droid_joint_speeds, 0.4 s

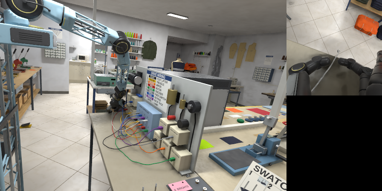R joints -7 98 33 71 -13 11 -2, 637 467 10, -5 49 -87, 95 28 10, 19, tips 0 -23 158, 30 125 157, 0 20 160, -30 125 157. Torso joints 951. Base. Camera 230 -982 565, 43 87 -24, 90 -41 11

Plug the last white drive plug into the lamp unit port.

[0.00, 0.00, 0.00, 0.00, 0.00, 0.00, 0.00, 0.93, 0.000, 0.014, -0.003, 0.000, 0.000, 0.000, 0.000, -0.014, -0.002, 0.000, 0.000, 0.000, 0.000, 0.000, 0.000, 0.000]
